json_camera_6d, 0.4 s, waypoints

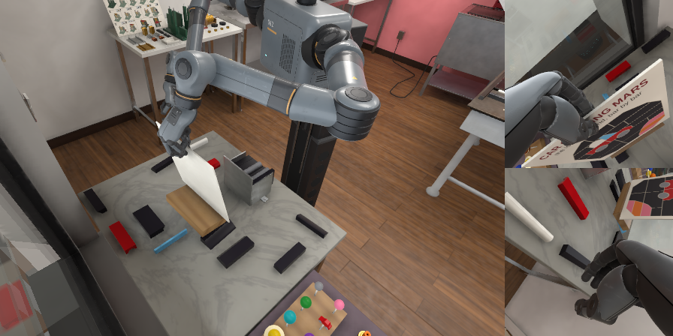R -365 -222 1206, -61 62 49, 43 78 -45, 27, tips 17 25 123, 26 69 125, 6 69 125, -13 40 67. L -184 -55 771, 16 55 82, 71 -64 29, 0, tips 16 -40 123, 24 -55 124, 6 -54 124, -13 -42 57. Base. Camera 854, 6 -72 -69
{"right": {"position": [-0.365, -0.222, 1.206], "rotation": [0.662, 0.060, 0.747, 0.431, 0.785, -0.445], "gripper": 0.027, "thumb": [0.017, 0.025, 0.123], "index": [0.026, 0.069, 0.125], "middle": [0.006, 0.069, 0.125], "ring": [-0.013, 0.040, 0.067]}, "left": {"position": [-0.184, -0.055, 0.771], "rotation": [-0.686, -0.534, 0.495, 0.710, -0.640, 0.293], "gripper": 0.000, "thumb": [0.016, -0.040, 0.123], "index": [0.024, -0.055, 0.124], "middle": [0.006, -0.054, 0.124], "ring": [-0.013, -0.042, 0.057]}, "base": [0.000, 0.000, 0.000]}

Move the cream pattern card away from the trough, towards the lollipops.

{"right": {"position": [-0.365, -0.222, 1.206], "rotation": [0.662, 0.060, 0.747, 0.431, 0.785, -0.445], "gripper": 0.027, "thumb": [0.017, 0.024, 0.123], "index": [0.025, 0.069, 0.125], "middle": [0.006, 0.069, 0.125], "ring": [-0.013, 0.040, 0.067]}, "left": {"position": [-0.153, 0.051, 0.660], "rotation": [-0.687, -0.533, 0.495, 0.709, -0.641, 0.294], "gripper": 0.000, "thumb": [0.022, -0.069, 0.109], "index": [0.023, -0.041, 0.119], "middle": [0.006, -0.042, 0.118], "ring": [-0.014, -0.043, 0.056]}, "base": [0.000, 0.000, 0.000]}
